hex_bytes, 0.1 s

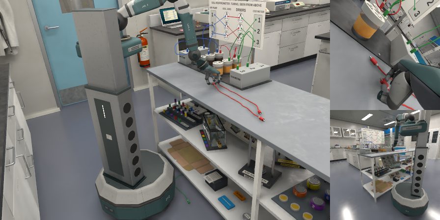R 255 626 1559, 3 99 -13, 99 -1 15, 2, tips 18 35 106, 18 61 107, 6 44 67. Base. Camera 1437, -4 44 90, 100 8 0

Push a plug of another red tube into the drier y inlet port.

8297C37FF8038A8902FC9800800800800800800800800800800800800
